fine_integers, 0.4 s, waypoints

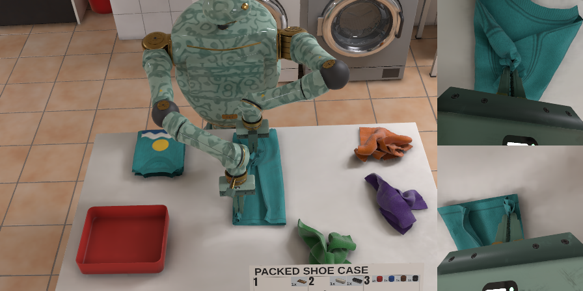R 636 41 26, 20 1 -98, 3 -100 -1, 4. L 368 90 30, -1 0 -100, -3 100 0, 4. Base. Camera 1771 121 1455, -70 -8 -71, -3 100 -8
63604,4084,2595,-31130,-414,-3187,404,36766,8985,3000,468,-31338,33,396,0,0,0

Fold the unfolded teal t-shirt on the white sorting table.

63568,4879,2530,-31134,-411,-3163,1515,36715,9934,2828,469,-31332,40,1461,-3,9,4
